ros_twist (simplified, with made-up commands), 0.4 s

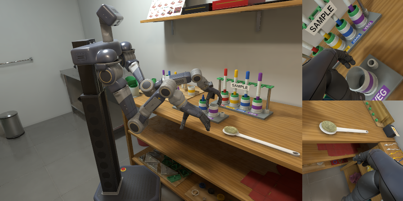R 481 -322 130, 0 0 -100, 100 0 0, 96, tips 15 -12 123, 21 106 124, 4 106 125, -13 107 122, -28 104 102. L 644 31 90, 1 -1 -100, -90 -43 0, 68, tips 15 -5 124, 24 -88 125, 7 -87 125, -10 -42 57, -22 -41 52. Base. Camera 389 -1161 602, -11 93 -36, 99 8 -9

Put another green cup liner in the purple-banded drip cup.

right_twist: {linear: {x: 0.000, y: 0.000, z: 0.000}, angular: {x: 0.00, y: 0.00, z: 0.00}}
right_gripper: {position: 0.096}
right_thumb: {thumb_x: 0.000, thumb_y: 0.000, thumb_z: 0.000}
right_index: {index_x: 0.000, index_y: 0.000, index_z: 0.000}
right_middle: {middle_x: 0.000, middle_y: 0.000, middle_z: 0.000}
right_ring: {ring_x: 0.000, ring_y: 0.000, ring_z: 0.000}
right_little: {little_x: 0.000, little_y: 0.000, little_z: 0.000}
left_twist: {linear: {x: -0.006, y: 0.006, z: 0.200}, angular: {x: 0.00, y: 0.00, z: 0.06}}
left_gripper: {position: 0.071}
left_thumb: {thumb_x: 0.000, thumb_y: 0.000, thumb_z: 0.000}
left_index: {index_x: 0.000, index_y: 0.000, index_z: 0.000}
left_middle: {middle_x: 0.000, middle_y: 0.000, middle_z: 0.000}
left_ring: {ring_x: 0.000, ring_y: -0.001, ring_z: 0.011}
left_little: {little_x: 0.001, little_y: 0.001, little_z: 0.015}
cmd_vel: {linear: {x: 0.000, y: 0.000}, angular: {z: 0.000}}
